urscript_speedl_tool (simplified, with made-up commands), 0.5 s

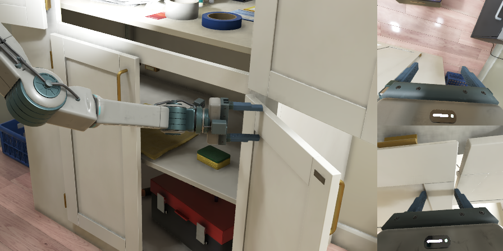R 185 532 1120, 100 1 -3, 1 -100 0, 72. L -742 668 1730, 0 100 0, -88 0 48, 110. Camera 1406, 1 44 90, 100 -3 0

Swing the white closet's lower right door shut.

right: speedl(in_tool([0.010, 0.000, -0.077, 0.00, -0.73, -0.02]), a=5)
right: rq_move(113)
left: speedl(in_tool([0.000, 0.001, 0.000, 0.00, 0.00, 0.00]), a=5)
left: rq_move(0)
